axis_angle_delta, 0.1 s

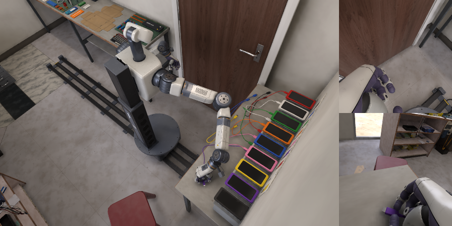R -150 -721 788, -24 -29 -93, -78 63 0, 1, tips 18 34 106, 19 57 108, 7 43 67, -9 40 59, -21 40 54. L 365 63 789, -51 -44 -74, -86 21 46, 14, tips 17 -26 106, 17 -67 108, 7 -43 74, -10 -40 66, -21 -39 60. Base. Camera -436 -925 2104, 31 45 -84, 72 -68 -10

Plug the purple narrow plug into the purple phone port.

right position: 0.0 0.0 1.8; gripper: 0.0; thumb: 0.0 0.2 -0.1; index: 0.1 -0.5 -0.3; middle: 0.0 0.0 -0.2; ring: 0.0 0.1 -0.2; little: 0.0 0.1 -0.2
left position: 0.0 0.0 0.0; gripper: 1.5; thumb: 0.0 0.1 0.1; index: 0.0 0.0 0.0; middle: 0.0 0.0 0.0; ring: 0.0 0.0 0.0; little: 0.1 0.0 -0.1
